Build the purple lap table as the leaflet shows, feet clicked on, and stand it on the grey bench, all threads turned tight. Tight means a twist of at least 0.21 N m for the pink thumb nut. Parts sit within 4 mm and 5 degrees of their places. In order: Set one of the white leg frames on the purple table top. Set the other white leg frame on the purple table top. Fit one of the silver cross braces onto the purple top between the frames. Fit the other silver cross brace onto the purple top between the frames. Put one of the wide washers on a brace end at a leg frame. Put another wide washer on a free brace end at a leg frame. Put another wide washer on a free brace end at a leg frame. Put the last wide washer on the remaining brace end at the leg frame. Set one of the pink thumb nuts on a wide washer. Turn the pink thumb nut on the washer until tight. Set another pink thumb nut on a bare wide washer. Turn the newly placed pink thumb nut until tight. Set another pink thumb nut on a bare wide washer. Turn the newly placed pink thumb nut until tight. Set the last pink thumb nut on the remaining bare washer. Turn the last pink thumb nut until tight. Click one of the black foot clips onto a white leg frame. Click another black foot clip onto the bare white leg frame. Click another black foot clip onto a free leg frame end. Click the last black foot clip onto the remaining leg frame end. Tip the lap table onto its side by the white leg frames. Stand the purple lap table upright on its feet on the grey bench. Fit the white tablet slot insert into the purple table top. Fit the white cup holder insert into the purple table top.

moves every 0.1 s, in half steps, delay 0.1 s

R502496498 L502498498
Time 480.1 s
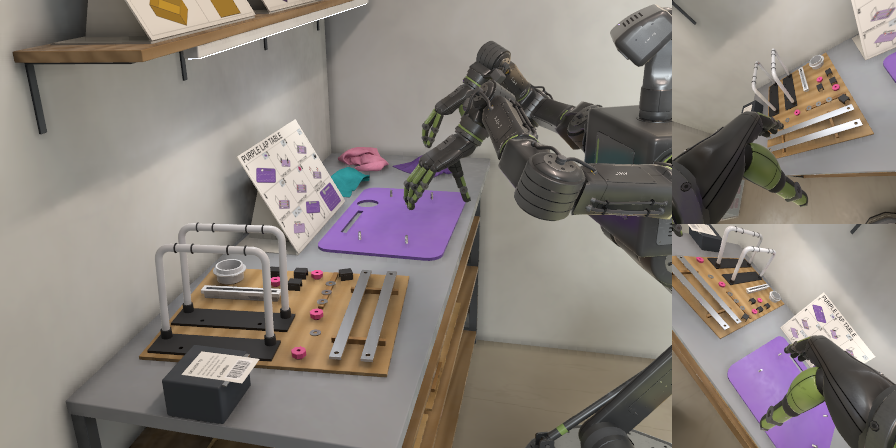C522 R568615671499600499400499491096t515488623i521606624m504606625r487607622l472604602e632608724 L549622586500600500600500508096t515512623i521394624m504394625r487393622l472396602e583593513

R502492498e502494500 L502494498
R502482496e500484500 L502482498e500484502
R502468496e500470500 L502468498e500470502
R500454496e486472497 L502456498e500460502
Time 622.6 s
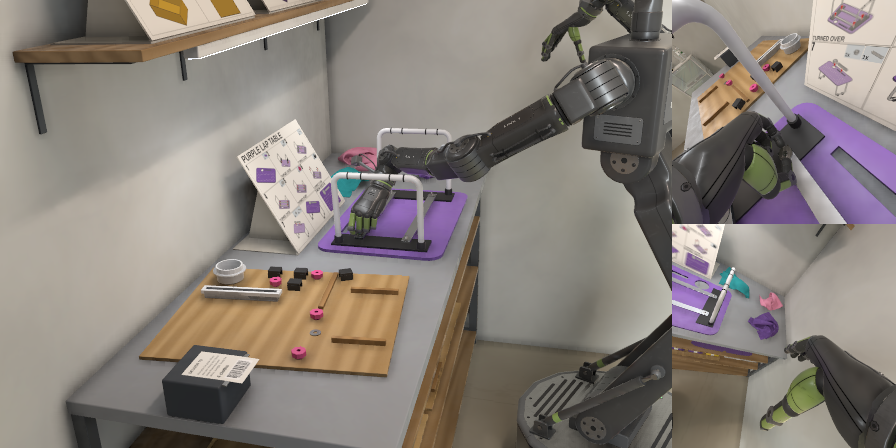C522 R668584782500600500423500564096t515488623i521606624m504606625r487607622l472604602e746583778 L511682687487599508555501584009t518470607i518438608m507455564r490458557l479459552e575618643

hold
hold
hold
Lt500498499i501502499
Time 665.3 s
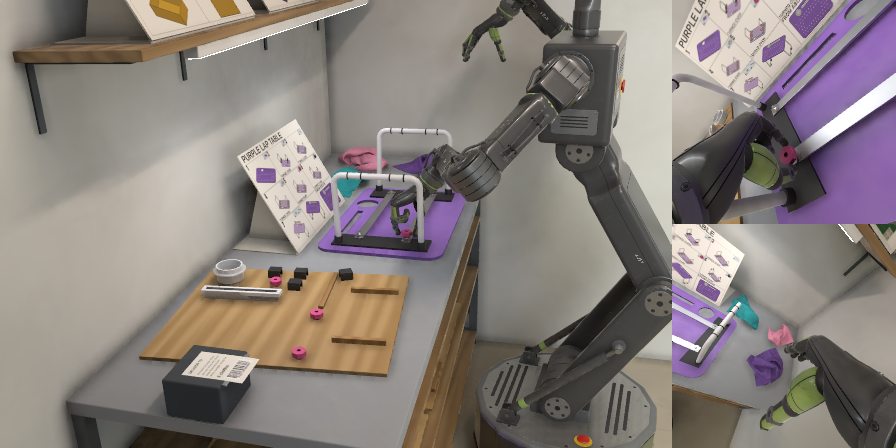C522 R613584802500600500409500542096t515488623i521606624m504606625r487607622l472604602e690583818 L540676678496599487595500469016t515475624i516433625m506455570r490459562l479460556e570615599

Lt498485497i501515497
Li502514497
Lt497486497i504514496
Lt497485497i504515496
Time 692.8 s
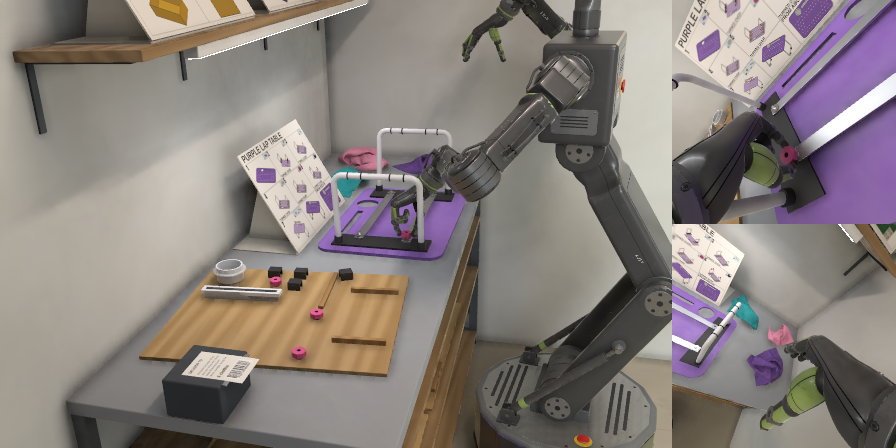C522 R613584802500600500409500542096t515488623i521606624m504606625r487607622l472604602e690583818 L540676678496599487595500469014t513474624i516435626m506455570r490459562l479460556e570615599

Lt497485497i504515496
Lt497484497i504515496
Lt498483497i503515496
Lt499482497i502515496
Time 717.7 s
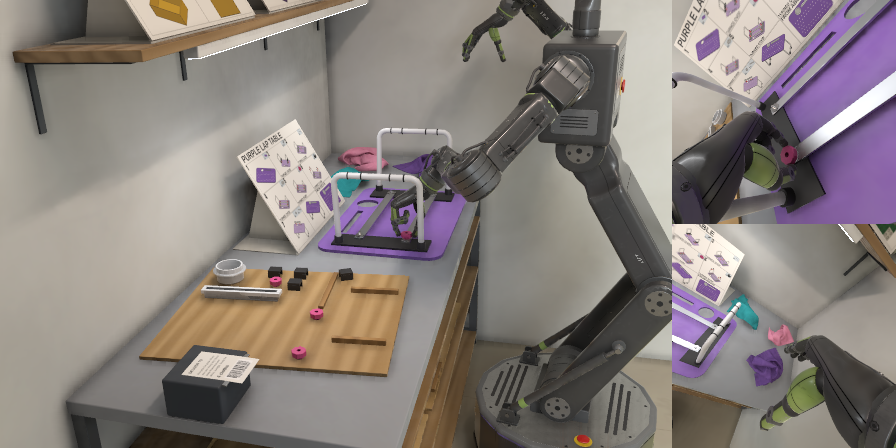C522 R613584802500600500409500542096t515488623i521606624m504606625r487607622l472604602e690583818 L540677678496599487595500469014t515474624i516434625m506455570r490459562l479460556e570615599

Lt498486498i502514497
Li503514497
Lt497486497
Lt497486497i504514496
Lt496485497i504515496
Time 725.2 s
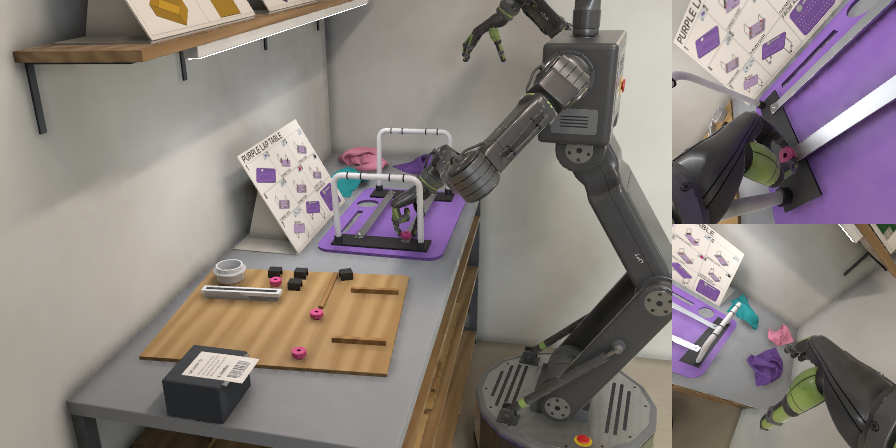C522 R613584802500600500409500542096t515488623i521606624m504606625r487607622l472604602e690582818 L541677678497599487596499471010t519470624i515435625m507455563r490457556l478459551e569616600

L500498496500508500500
L498498496502506502500
L498498496502506502500
L500498496500508500500
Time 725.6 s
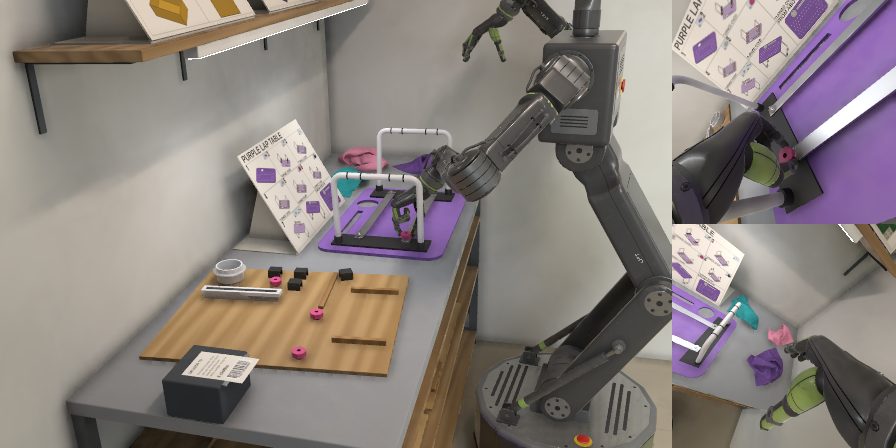C522 R613584802500600500409500542096t515488623i521606624m504606625r487607622l472604602e690583818 L541677678496599487594500466010t518470624i516435625m507455563r490457556l478459551e570615599

L500498496498508500500
L500498496500508500500
L500498496500508500500t495463482
L500498496500508500500
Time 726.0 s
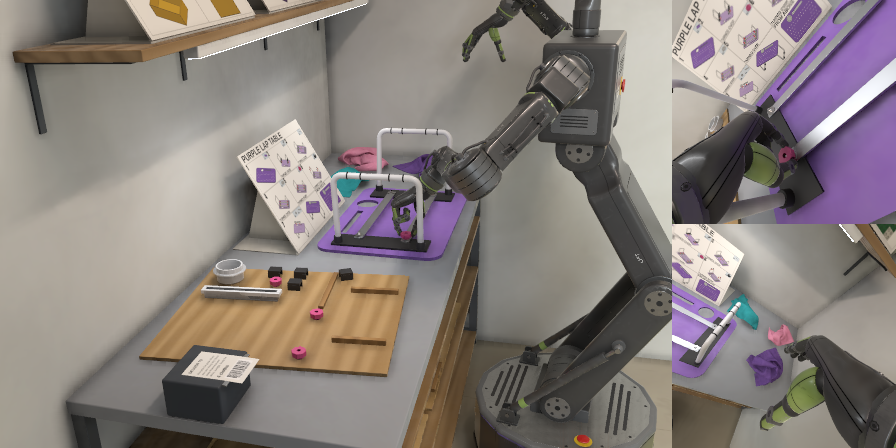C522 R613584802500600500409500542096t515488623i521606624m504606625r487607622l472604602e690583818 L541677679495599487592500462010t518470624i516435625m507455563r490457556l478459551e570614598

L498498496500506500500
L498498496500506500500
hold
L499498494500504500500
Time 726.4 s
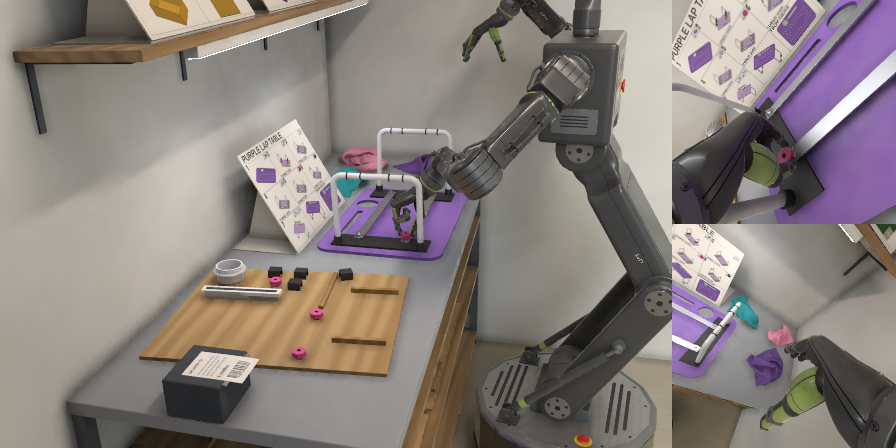C522 R613584802500600500409500542096t515488623i521606624m504606625r487607622l472604602e690583818 L541677679495599488591500458010t516470624i516435625m507455563r490457556l478459551e570613597

L499496494500506500500
hold
L500498496
hold
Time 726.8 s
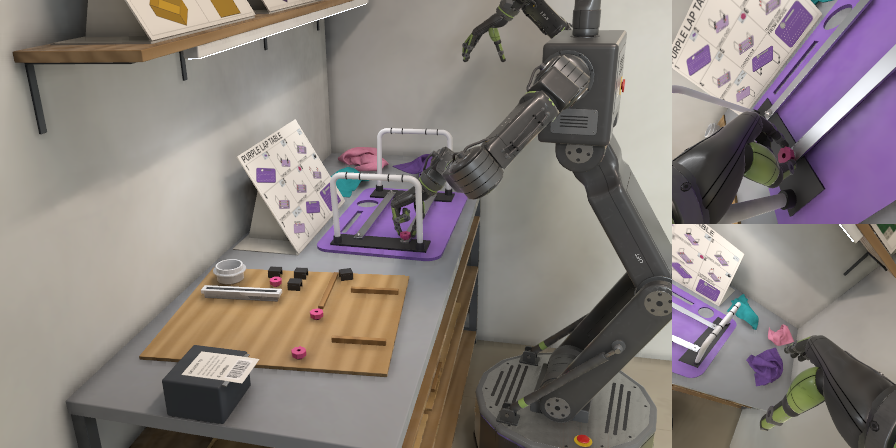C522 R613584802500600500409500542096t515488623i521606624m504606625r487607622l472604602e690583818 L541677679494599488590500456009t516470623i516435625m507455563r490457556l478459551e570613597

hold
Lt497475491i504527489
Lt499494498i501507498
Lt500501500i501498500
Lt500503499i501496500
Lt499508500i501494500m500500501r500500501l500500501
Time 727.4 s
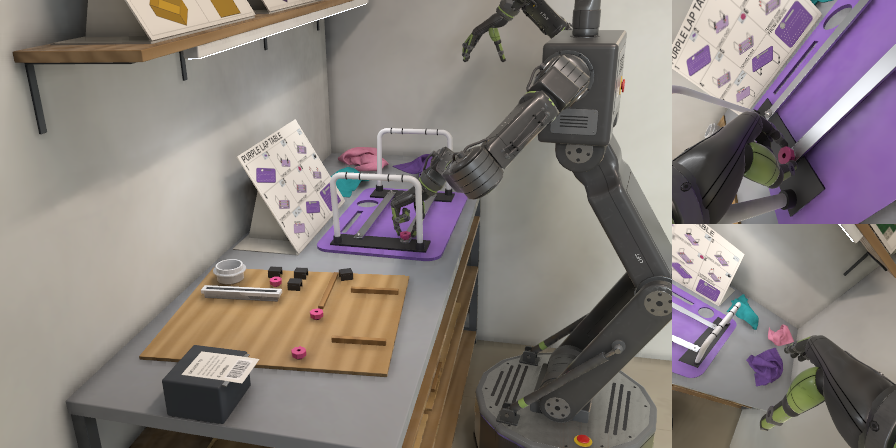C522 R613584802500600500409500542096t515488623i521606624m504606625r487607622l472604602e690582818 L541677678494599488590500456014t517472624i516432625m507455563r490457556l478459551e570613597

L500498498t498509500i500493500m500501505r500502503l500500503
Lm500502507r500501503l500501503
Lt499502500i499499500m500501507r500502506l501502505
Lm499500506l501501503
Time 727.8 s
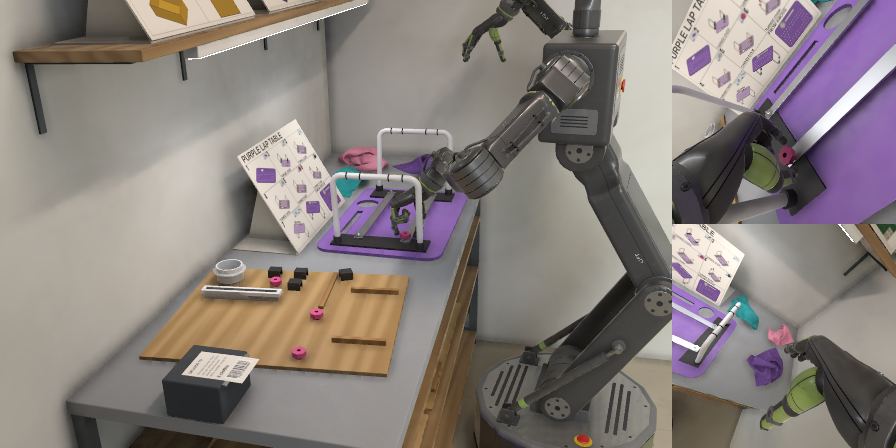C522 R613584802500600500409500542096t515488623i521606624m504606625r487607622l472604602e690583818 L541677678494599488590500456024t515480624i516426625m507457570r490459560l478460554e570613597

Lr500500504l500500503
Lt500499501m500500503r500500502l500500502
Lr500500502
hold
L500498498500498500500t500499500r500501502l501501502
L500498498500492500500t501492498i501508499m500500499r500501500l501500501
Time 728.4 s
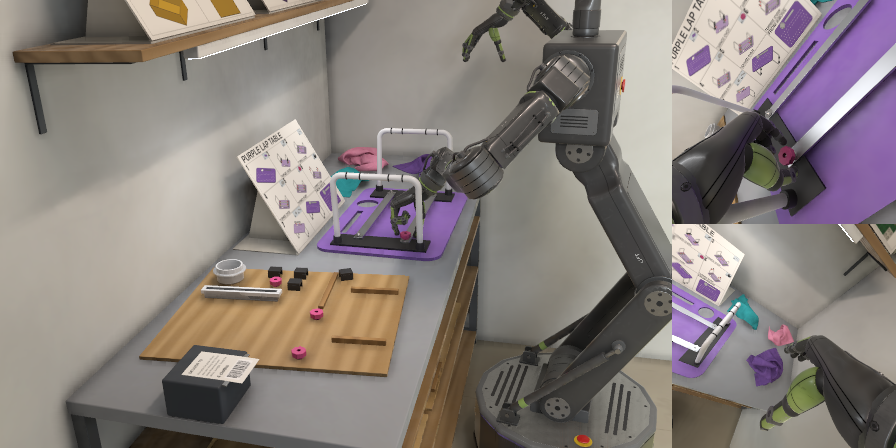C522 R613584802500600500409500542096t515488623i521606624m504606625r487607622l472604602e690583818 L541677678494599488590500456022t515479625i515427625m507457574r490459565l478460558e570613597

L498498496500484500500t500497499i500501500m500499500r500500501l501500501
L498498496500478500500t500491498i500508499m500500498r500500499l500500499
L498498498500472500500t499504501i499497501m500500501r500500501l500500501
L500498498500470500500t499505501
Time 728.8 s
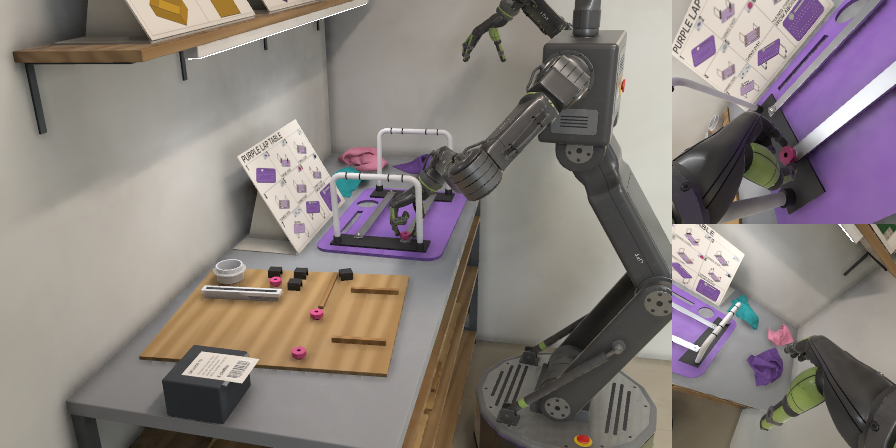C522 R613584802500600500409500542096t515488623i521606624m504606625r487607622l472604602e690583818 L540677678497599487595499468015t515474623i515432625m507457573r490460565l479461559e570616600

L500498498500470500500l500500501
L500498498498470500500
L500498498498468502500t501500500e493516530
L500498500500470502500
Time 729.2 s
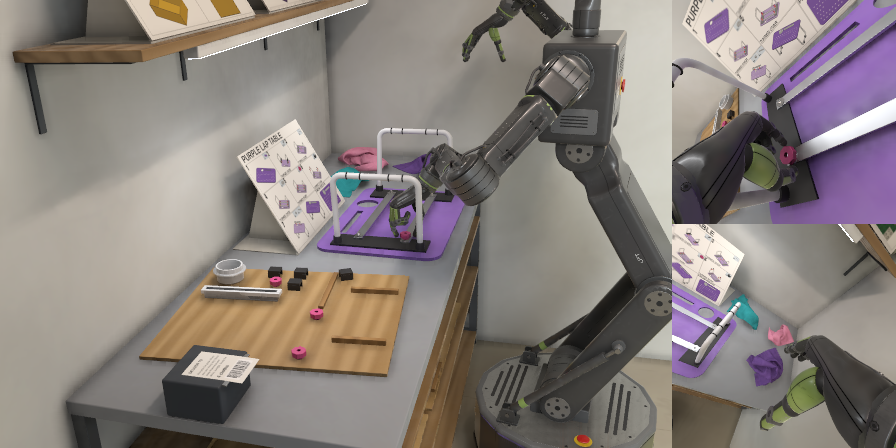C522 R613584802500600500409500542096t515488623i521606624m504606625r487607622l472604602e690582818 L540677678500599486600499491022t514479624i515428626m507457574r490460566l478461560e569620605

L500498500500470500500
L500500498500470500500
L500498498500474500500
L500498498500482500500
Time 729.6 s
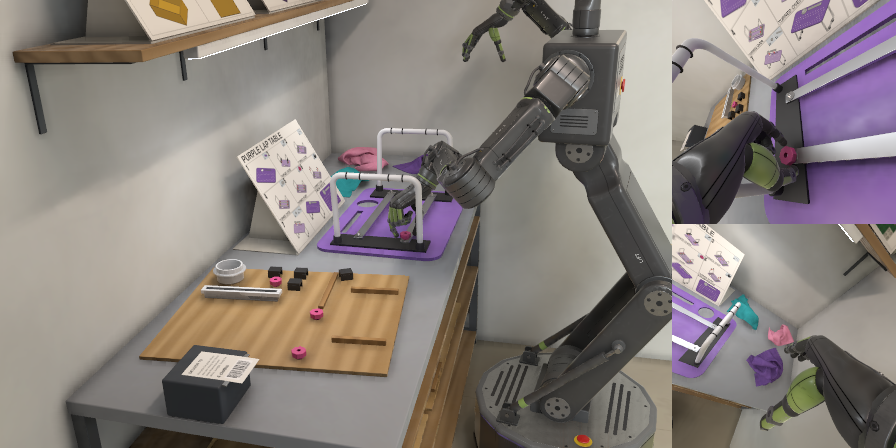C522 R613584802500600500409500542096t515488623i521606624m504606625r487607622l472604602e690582818 L540677678503599487599499514021t515479624i515428626m507457574r490460566l478461560e569623611

L500498498500488500500
L500498498500492500500
hold
L500500498500498500500
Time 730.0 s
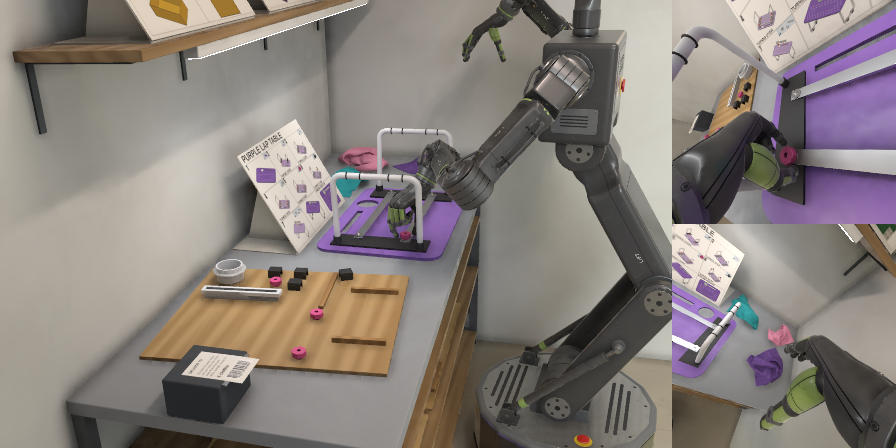C522 R613584802500600500409500542096t515488623i521606624m504606625r487607622l472604602e690582818 L540677678504599487597499523021t515479624i515428626m507457574r490460566l478461560e569625613

hold
L502498498
hold
Lt499492500i500509500
Lt500488500i501512500
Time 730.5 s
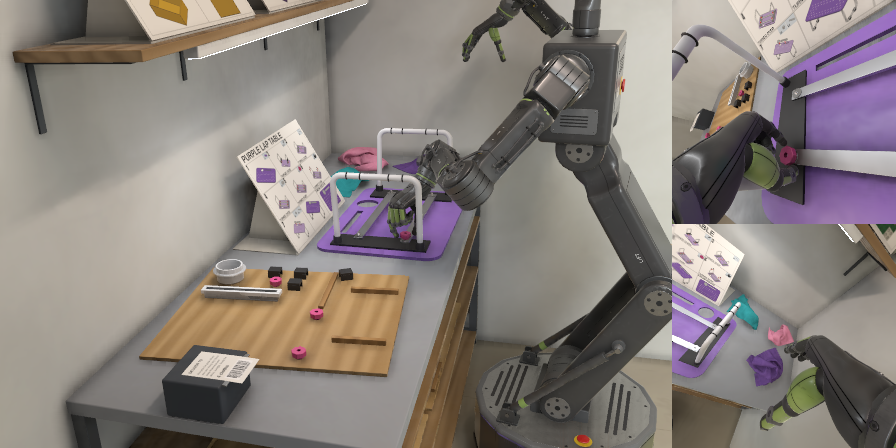C522 R613584802500600500409500542096t515488623i521606624m504606625r487607622l472604602e690582818 L540677678504599487597499524021t515478624i515428626m507457574r490460566l478461560e569625613

Lt500489500i501509500
Lt501494498i501508497m500500499r500500499l501500499
Lt502479492i503523490m500500497r500500497l501500497
Lt504466484i506536482
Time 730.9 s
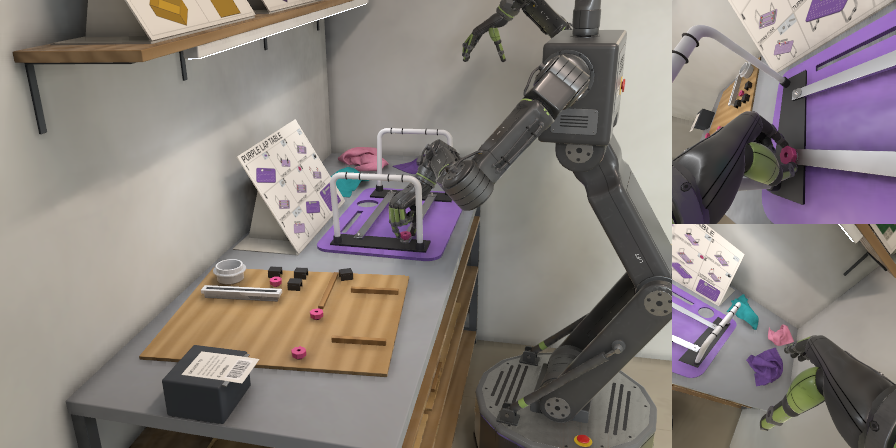C522 R613584802500600500409500542096t515488623i521606624m504606625r487607622l472604602e690582818 L540677678504599487597499524012t515472625i515434626m507457574r490460566l479461559e569625613

Lt505462482i508538480m500500497r500500497l501500497
Lt505461482i508538480m500500497r500500497l501500497
L500496498500502500500m500500497r500500497
L500498498500506500500m500500497r500500497l500500498
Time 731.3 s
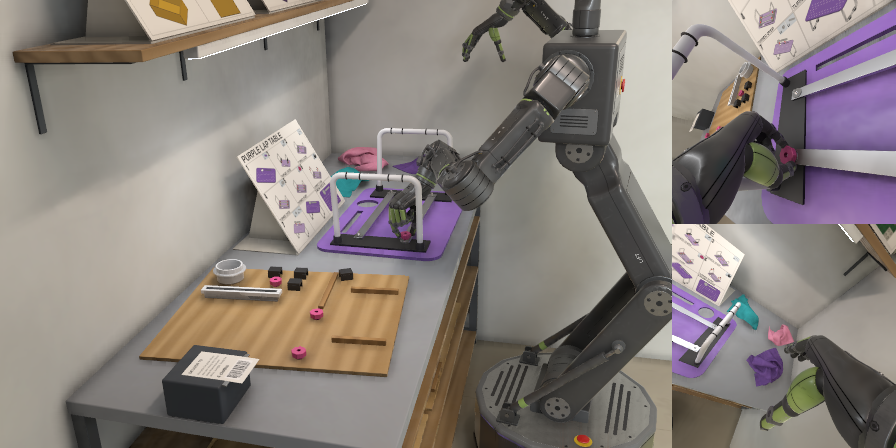C522 R613584802500600500409500542096t515488623i521606624m504606625r487607622l472604602e690582818 L540677678504599486597499523010t515471624i515435625m507457569r490460561l479461555e569625613

L500498498500510500500m500500497r500500497l500500498
L502496498500514500500
L502498498500518500500m500500497r500499498l500499498
L500498498500520500500
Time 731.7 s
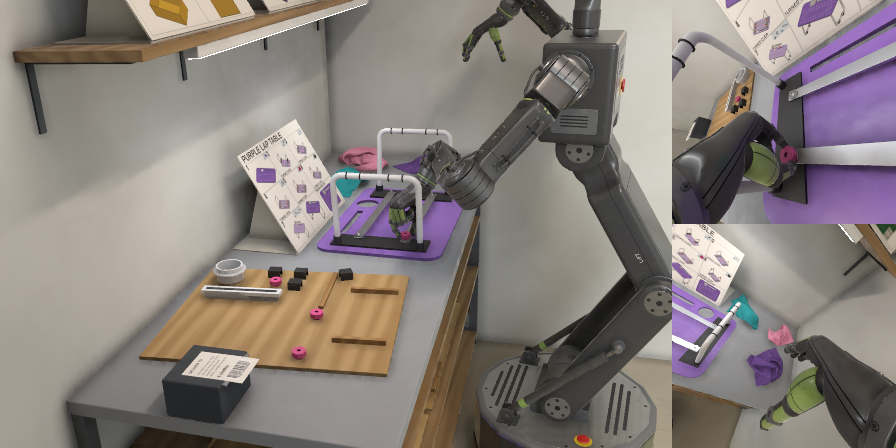C522 R613584802500600500409500542096t515488623i521606624m504606625r487607622l472604602e690582818 L540677678503599486599499513010t516471624i515435625m507456566r490460559l479460553e569623610

L500498500502520500500m500500497r500499498
L502498500502522500500
L502498500500522500500t501462482m500499498r500499499l500499499e496484484
L502498502500520500500
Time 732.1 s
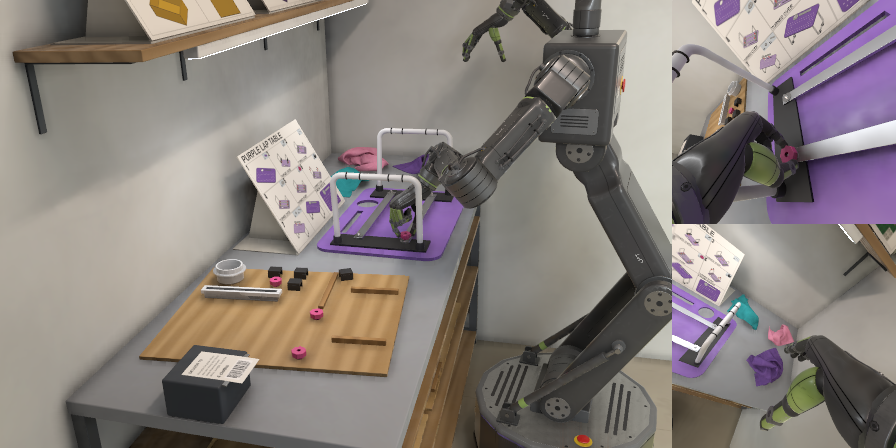C522 R613584802500600500409500542096t515488623i521606624m504606625r487607622l472604602e690583818 L540677677501599486600499497010t520470624i515435625m507456563r490459557l479459552e569620606

L502498502502520500500
L502498502502516500500t498463482i508539479r499499499l500499499
L502498502502510500500
L502498502500508500500
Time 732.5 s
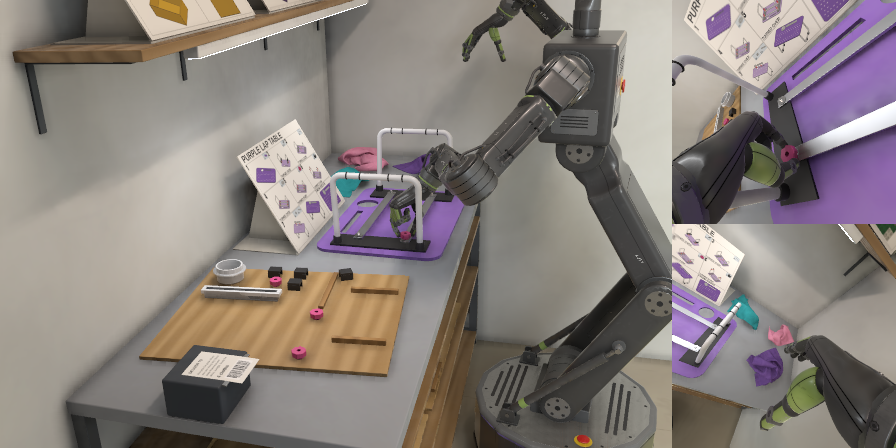C522 R613584802500600500409500542096t515488623i521606624m504606625r487607622l472604602e690583818 L540677677499599486599499487010t522470624i515435625m507455563r490458556l478458551e569618603

L502498502500508502500t495463482r500498500
L502498504502508502500
L502498504502508500500
L502498502502510500500
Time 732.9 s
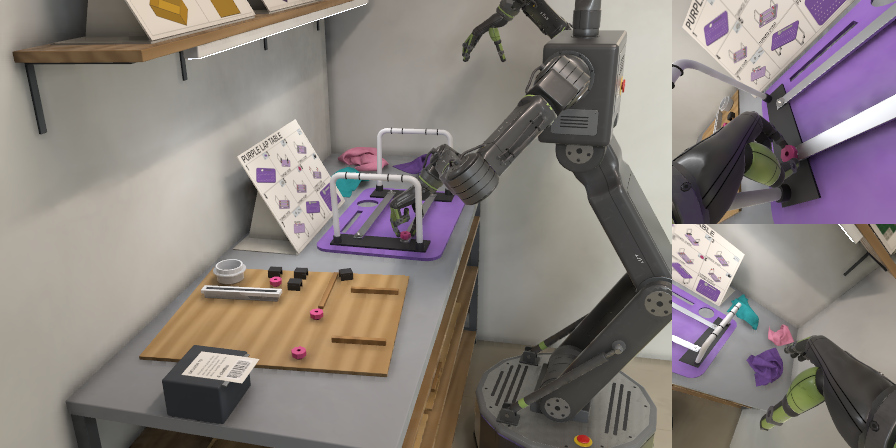C522 R613584802500600500409500542096t515488623i521606624m504606625r487607622l472604602e690583818 L540677677498599486598499482010t522470623i515435625m507455563r490457556l478458551e569618602

L502498502500510500500t494464483i508540479
L502498502500508500500
L502498502502508500500
L502498502502508500500t493464482i508540478
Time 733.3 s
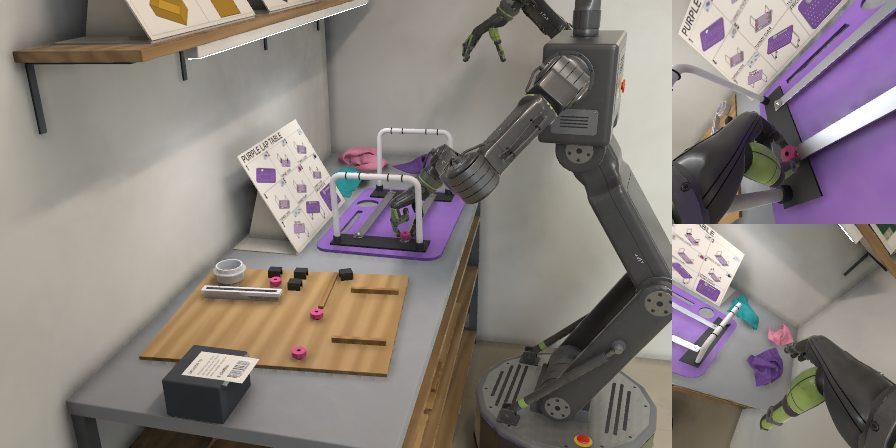C522 R613584802500600500409500542096t515488623i521606624m504606625r487607622l472604602e690583818 L540677677498599486597499477010t522470624i515435625m507455563r490456556l478458551e569616601

L502498498500498500500
Lt492464482
L500498498
hold
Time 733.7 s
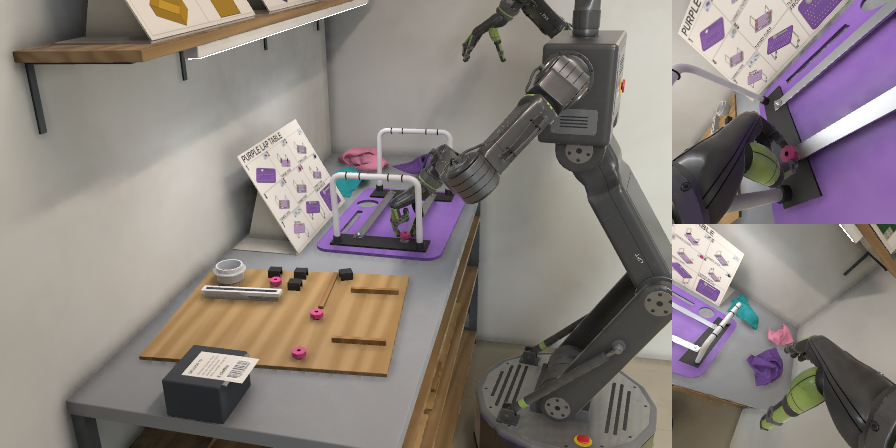C522 R613584802500600500409500542096t515488623i521606624m504606625r487607622l472604602e690583818 L540677678498599486598499478010t519470623i515435625m507455563r490456556l478458551e569617602

hold
L500498498t497473489i506532486
Lt497490497i502512497
Lt500501500i500499500
Lt499503500i500497500
L502498498500502500500t499504500i500495500
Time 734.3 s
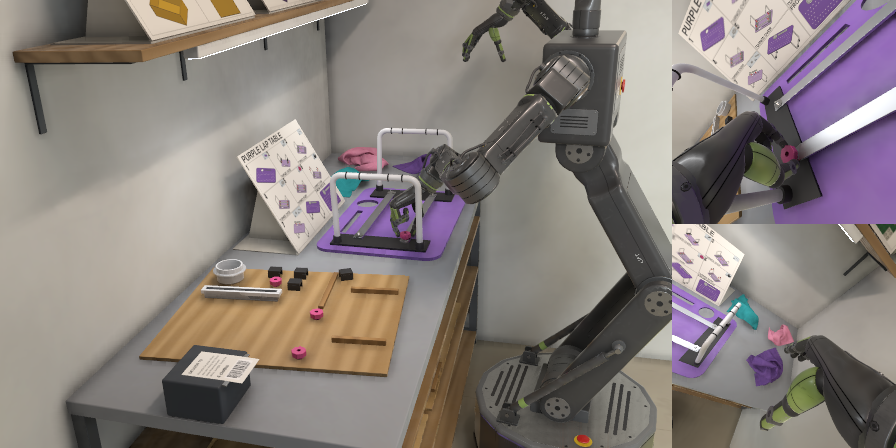C522 R613584802500600500409500542096t515488623i521606624m504606625r487607622l472604602e690583818 L540677677498599486598499478013t521472624i515433625m507455563r490456556l478458551e569617601

Lt496508500i500493500m500501505r500502503l500502504
Lt495507501i500495500m500502507r500501503l500501503
Lt496504501i500498500m499501509r500502506l501502506
Lm499500506r500501503
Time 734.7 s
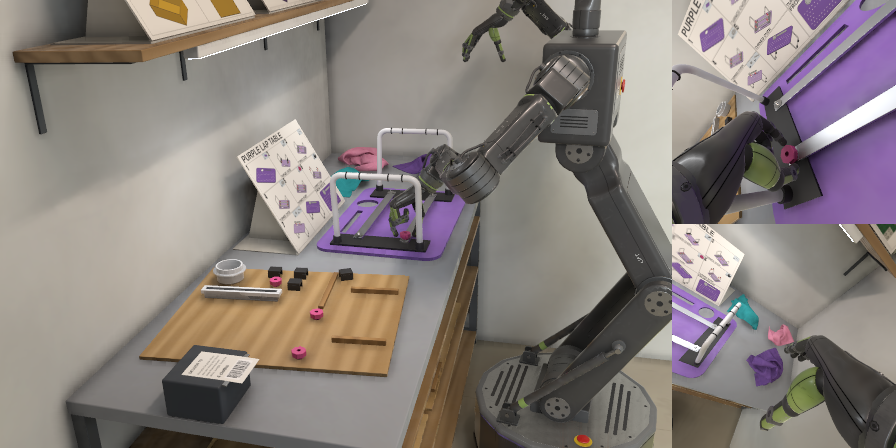C522 R613584802500600500409500542096t515488623i521606624m504606625r487607622l472604602e690583818 L540677677498599486597499477023t516479624i515426625m507457568r490458559l478459553e569617601

Lm500499504l500500503
Lr500500502l500500502
Lm500500502l500500502
Lr500500502
L500496498t499501500i500499500r500500502
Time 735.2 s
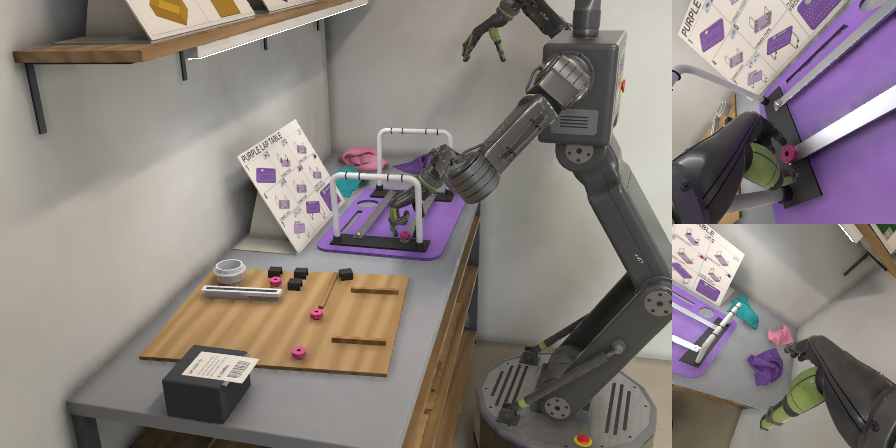C522 R613584802500600500409500542096t515488623i521606624m504606625r487607622l472604602e690583818 L540677677498599486597499477023t515480625i515427625m506457574r490459564l478460559e569617601

L500480498
L500462500t500501500l501501501
L503450506r500501501
L504438516
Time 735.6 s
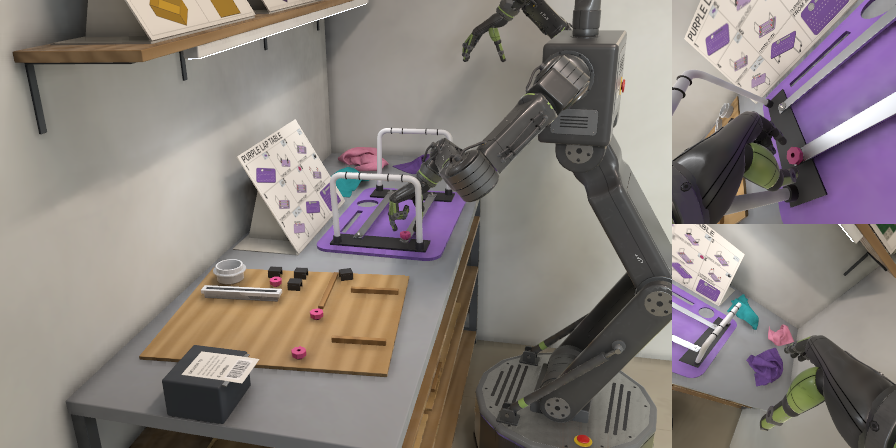C522 R613584802500600500409500542096t515488623i521606624m504606625r487607622l472604602e690583818 L540670678498599486597499477024t515480625i515426625m506457574r490459565l479461560e568615601

L505426535502500498500
L504416545504500496500e468488541
L497406532511498491500e470472525
L487398511515498485500
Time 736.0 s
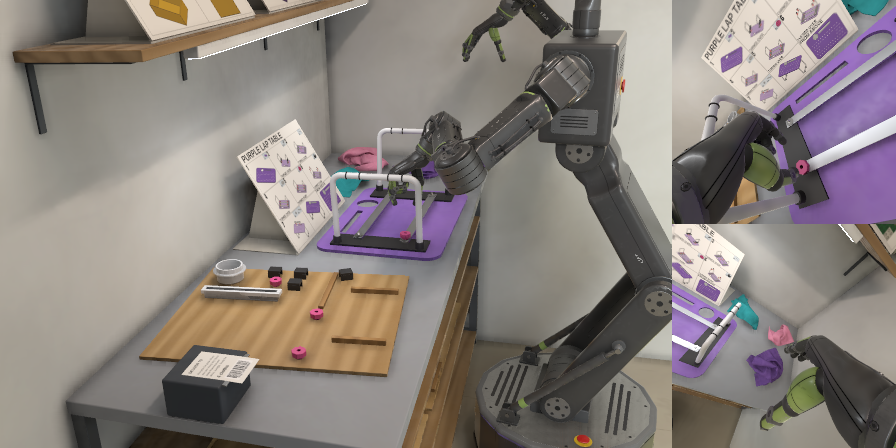C522 R613585802500600500409500542096t515488623i521606624m504606625r487607622l472604602e690583818 L540652686501600490597497478024t515480625i515426625m506457574r490460566l479461560e562611608

L480398482518498484500
L472402459520498484500
L467410443520496484500
L464422432518496484500
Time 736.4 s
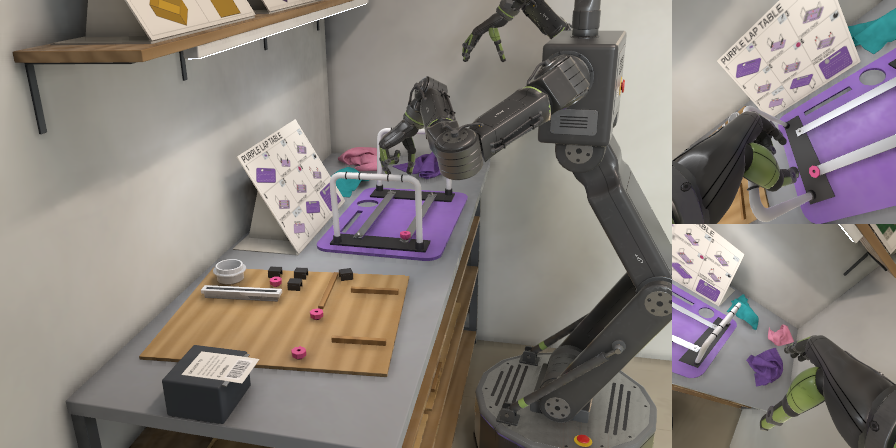C522 R613584802500600500409500542096t515488623i521606624m504606625r487607622l472604602e690583818 L535631679513599504597488478024t515480625i515426625m506457574r490460566l479461560e563600598

L457442420511496487500
L454466411505496492500
L456498408498494500500
L458524410491494505500
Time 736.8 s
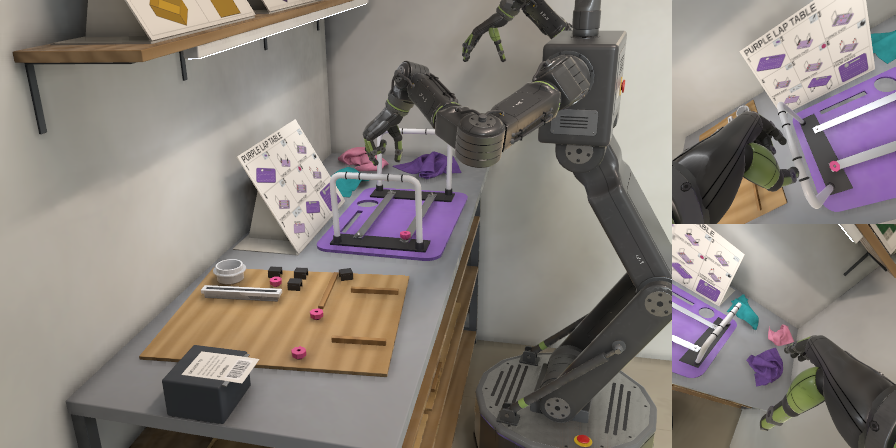C522 R613584802500600500409500542096t515488623i521606624m504606625r487607622l472604602e690583818 L525623661519598509597483481024t515480625i515426625m506457574r490460566l479461560e572591584

L462544414487496509500
L465556418485496511500
L467562423485494513500
L469566427487494513500
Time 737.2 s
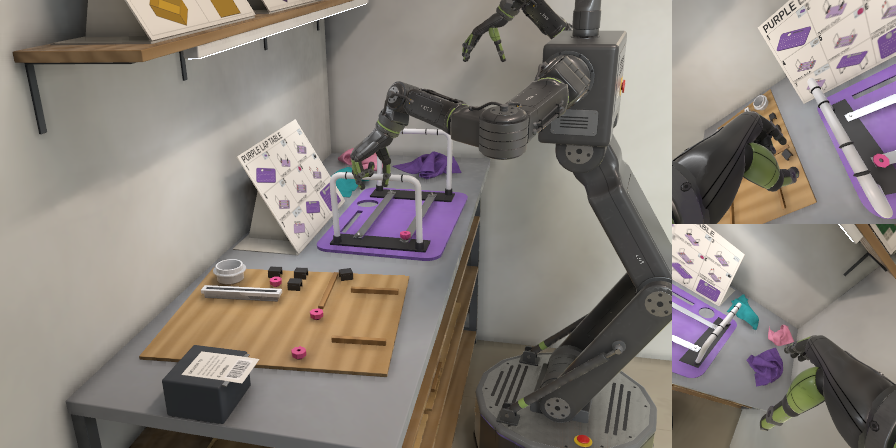C522 R613584802500600500409500542096t515488623i521606624m504606625r487607622l472604602e689583818 L516635642511599500598489486024t515480625i515426625m506457574r490460566l479461560e581586576

L470570429489496509500
L472572431491496507500
L479572446493496505500
L489570463498496504500
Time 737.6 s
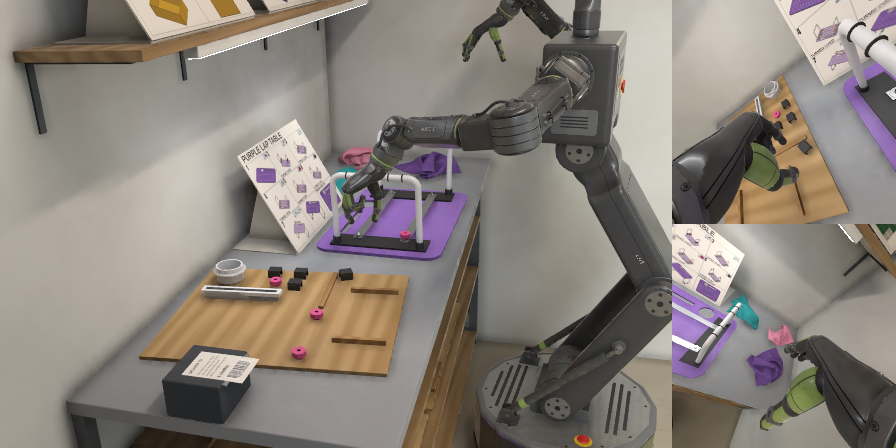C522 R613584802500600500409500542096t515488623i521606624m504606625r487607622l472604602e689583818 L510652628506600493599493490024t515480625i515426625m506457574r490460566l479461560e584585574

L503550490
L511526511500498500500
L512510519
L509504513
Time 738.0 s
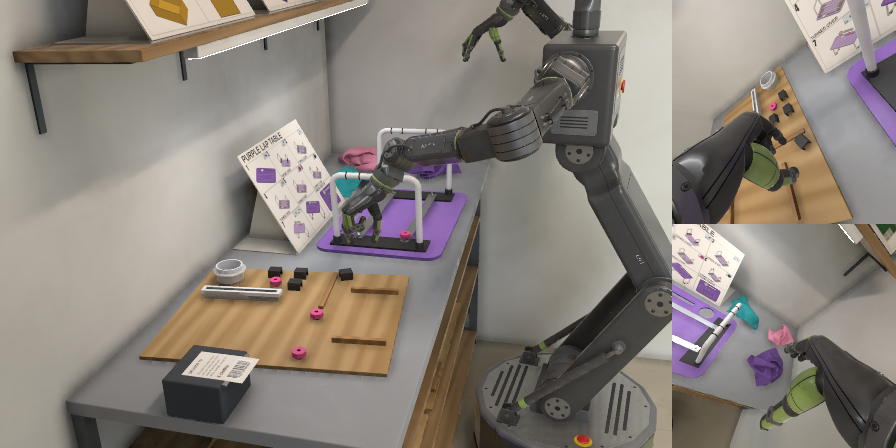C522 R613584802500600500409500542096t515488623i521606624m504606625r487607622l472604602e689583818 L511660628506600493599493492024t515480625i515426625m506457574r490460566l479461560e583588575

L506500505
hold
hold
L493498485
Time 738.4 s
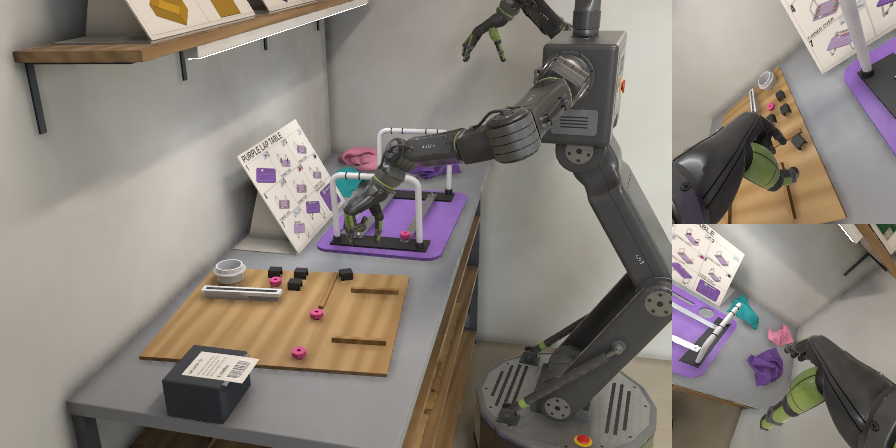C522 R613584802500600500409500542096t515488623i521606624m504606625r487607622l472604602e689583818 L511660629506600493599493492024t515480625i515426625m506457574r490460566l479461560e583588575

L483500466
L471502445500498500500
L460504430502496498500
L453506419504494498500
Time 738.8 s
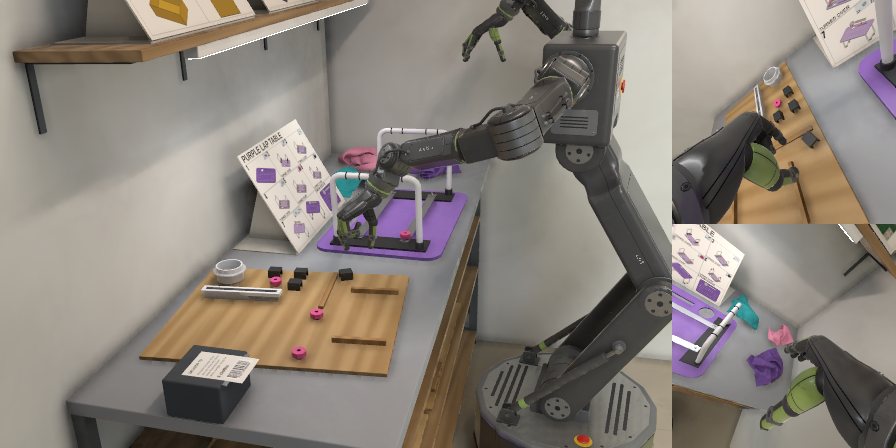C522 R613584802500600500409500542096t515488623i521606624m504606625r487607622l472604602e689583818 L505661618507600494599492493024t515480625i515426625m506457574r490460566l479461560e584586574

L450508413504492498500
L450510413504490496500
L450510415504490496500
L448510413504490498500e478526520
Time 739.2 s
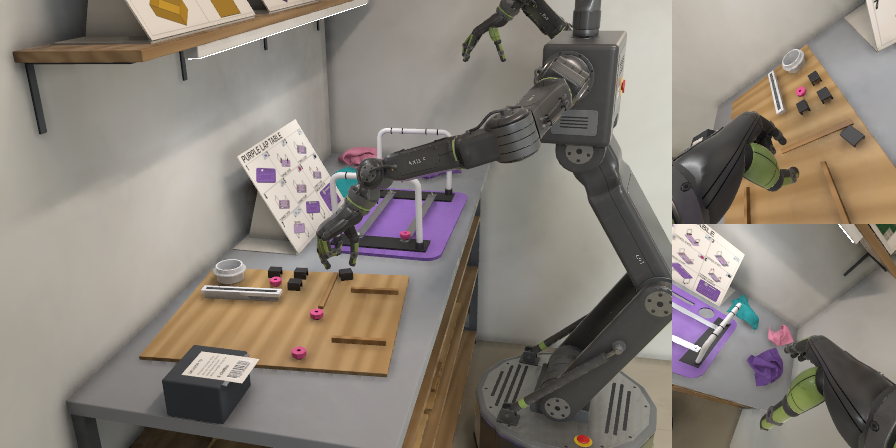C522 R613584802500600500409500542096t515488623i521606624m504606625r487607622l472604602e689583818 L494664599511599498599489499024t515480625i515426625m506457574r490460566l479461560e582589576

L450512415504492498500e471530527
L457520426502492498500e467536535
L467528441500494498500
L483526462500496500500
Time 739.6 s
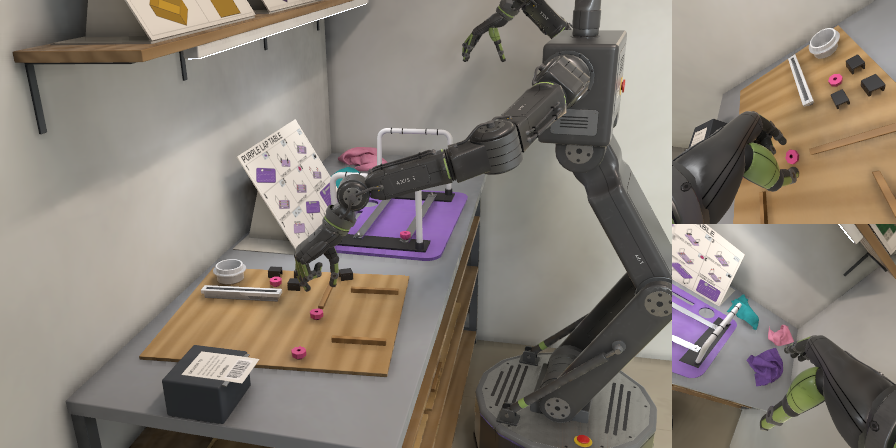C522 R613584802500600500409500542096t515488623i521606624m504606625r487607622l472604602e690583818 L484669583513599502599487505024t515480625i515426625m506457574r490460566l479461560e575597583

L496522484
L501516494
L502510498
hold
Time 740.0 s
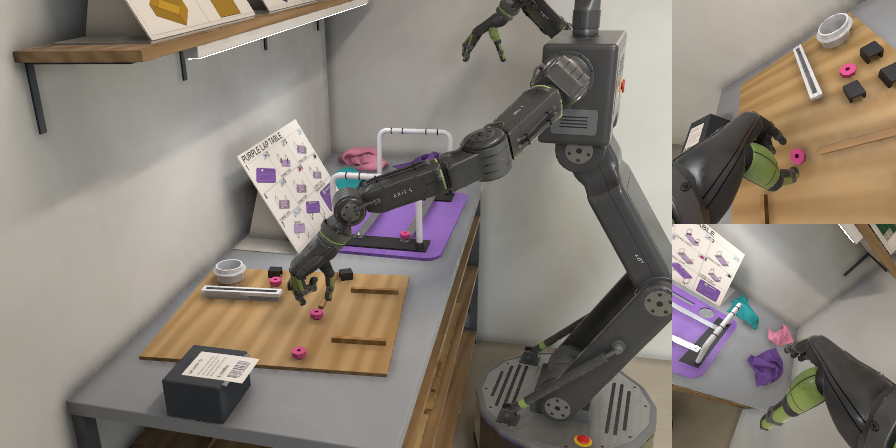C522 R613584802500600500409500542096t515488623i521606624m504606625r487607622l472604602e690583818 L483673581512599503599487505024t515480625i515426625m506457574r490460566l479461560e573600586

hold
hold
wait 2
L504496502
hold
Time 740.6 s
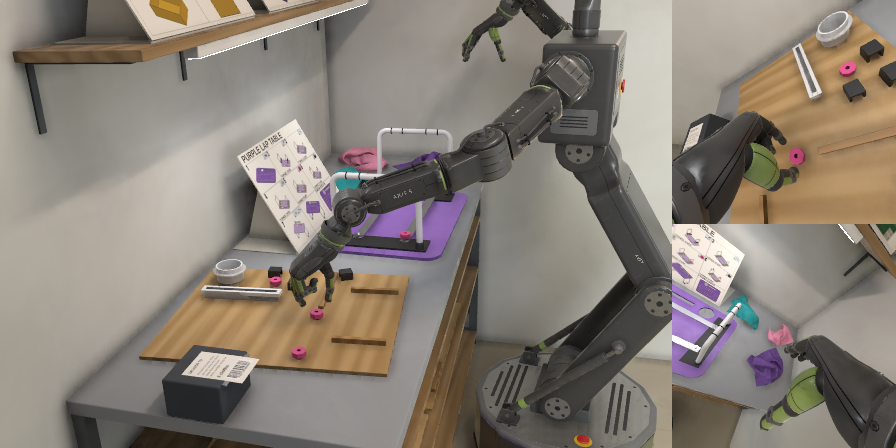C522 R613584802500600500409500542096t515488623i521606624m504606625r487607622l472604602e690583818 L483673581512599502599488505024t515480625i515426625m506457574r490460566l479461560e573600586

L502496500
hold
hold
L502512502
L500526502
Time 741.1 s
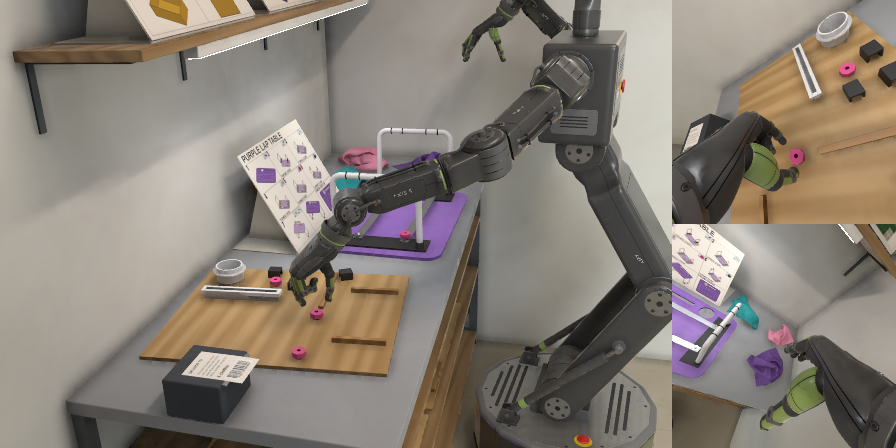C522 R613584802500600500409500542096t515488623i521606624m504606625r487607622l472604602e690583818 L483674581512599502599488506024t515480625i515426625m506457574r490460566l479461560e573601587

L500528502
L502522502
L502514500
L502508500500500500500
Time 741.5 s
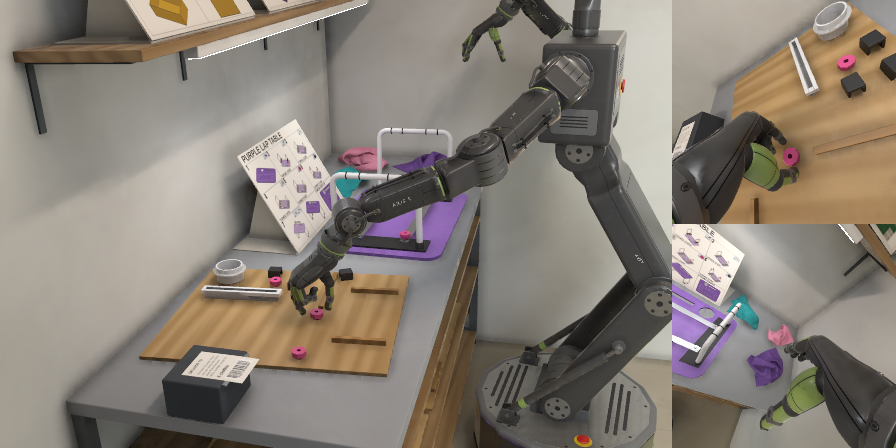C522 R613584802500600500409500542096t515488623i521606624m504606625r487607622l472604602e690583818 L483680581513599502599487505024t515480625i515426625m506457574r490460566l479461560e571604590

hold
hold
hold
Lt500487500i501512500
hold
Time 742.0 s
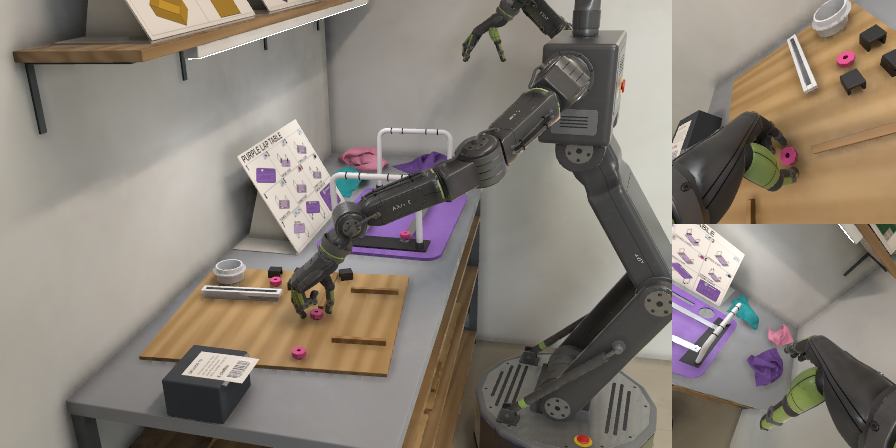C522 R613584802500600500409500542096t515488623i521606624m504606625r487607622l472604602e690583818 L483681581513599503599487506024t515480625i515426625m506457574r490460566l479461560e571604590

Lt500487500i501513500
Lt500497499i500504499
Lt501493497i501508497m500500498r500500498l500499498
Lt501488496i501511496m500500497r500500497l501500497
